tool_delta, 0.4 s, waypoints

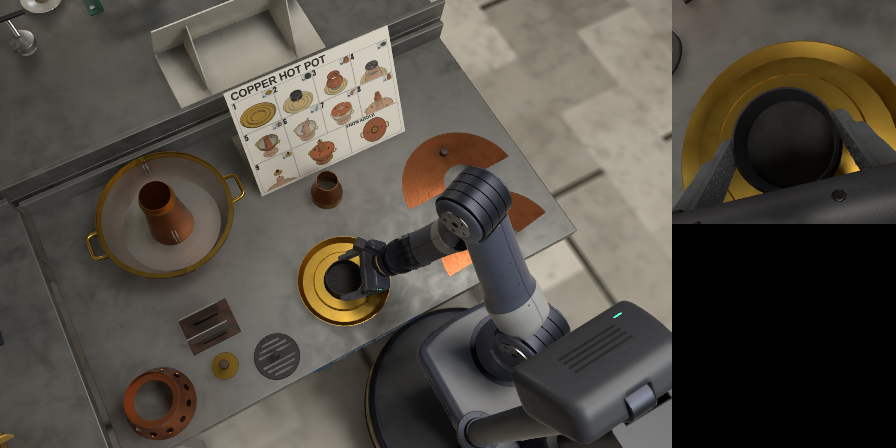R 60 1417 423, -64 77 -4, -6 0 100, 87. Base. Camera 2195, 2 93 37, 100 -3 0

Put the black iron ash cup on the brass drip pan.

R498500502500500500490 B500500500
